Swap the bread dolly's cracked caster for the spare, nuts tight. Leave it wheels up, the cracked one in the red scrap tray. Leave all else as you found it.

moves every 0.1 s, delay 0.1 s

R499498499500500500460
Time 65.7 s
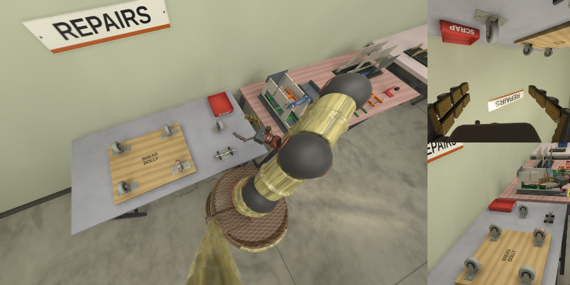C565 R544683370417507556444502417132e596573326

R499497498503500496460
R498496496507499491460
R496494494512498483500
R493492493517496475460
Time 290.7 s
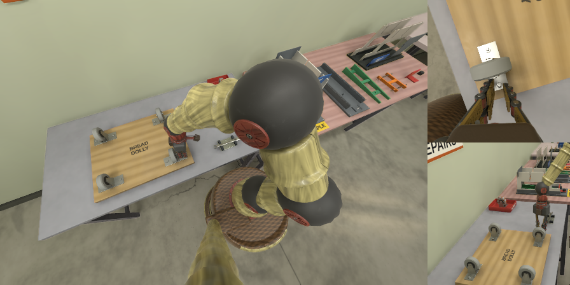C565 R464682323492600497475501597021e525534283

R501499499505439502500
R502498499505439502500
R502498499505439502500
R501498499505441502500
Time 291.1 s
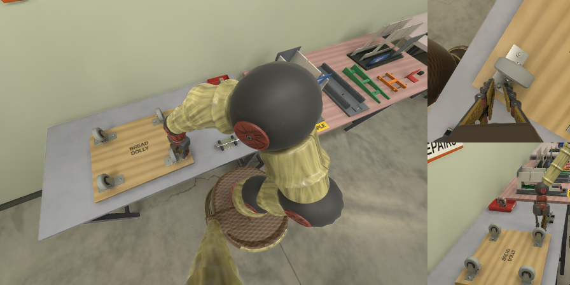C565 R464682323493600497410495542021e526535283

R501499499505447502500
R501498499504456501500
R501498499502473501500
hold
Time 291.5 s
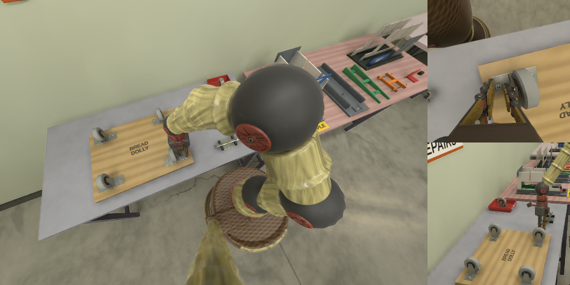C565 R464681323493600497404492473021e526535282

hold
hold
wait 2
R502498500
hold
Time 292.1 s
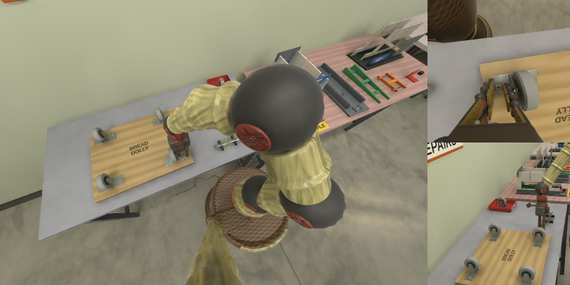C565 R464682323492600497405492470021e526535282

hold
hold
R501504500500502500500
R501509500500505500479
R501508500
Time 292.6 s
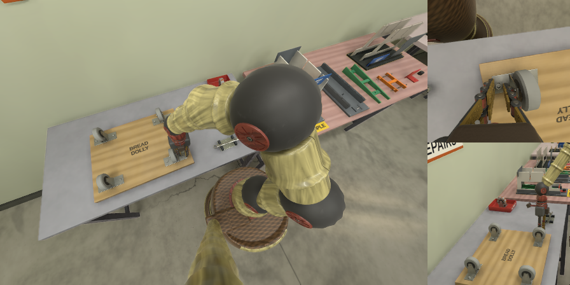C565 R464683323492600497404492472021e526535283

hold
hold
hold
hold
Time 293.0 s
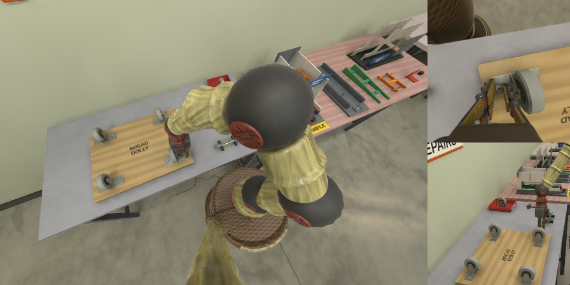C565 R464684323492600497404492474016e524536283

hold
hold
hold
hold
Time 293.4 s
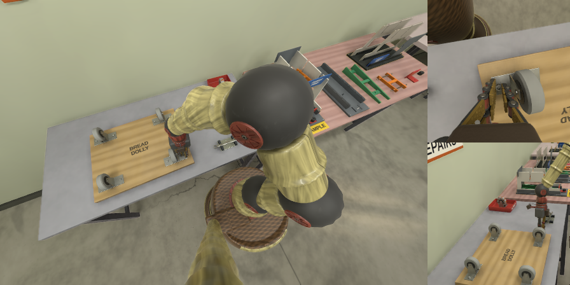C565 R464684324492600497404492474013e525536284

R502498499500504500500
R502498499498522499500
R502499499496542499500
R502499499495555499500
